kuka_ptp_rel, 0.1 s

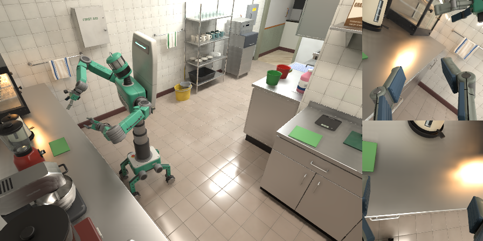R joints 128 34 65 121 67 77 90, 543 -187 238, 72 -14 -68, -7 -99 14, 116. L joints 97 41 54 132 129 -45 -6, 442 28 147, 54 -84 2, -63 -38 68, 52. Torso joints 333. Base. Camera 492 1609 1146, -42 -70 -58, -85 52 0

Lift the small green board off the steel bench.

R: PTP_REL {A1 -1.58, A2 -2.96, A3 0.26, A4 -3.48, A5 1.05, A6 0.06, A7 1.07}
L: PTP_REL {A1 -2.48, A2 -0.89, A3 0.67, A4 0.22, A5 1.02, A6 -3.58, A7 0.39}
L: GRIP(52.1)
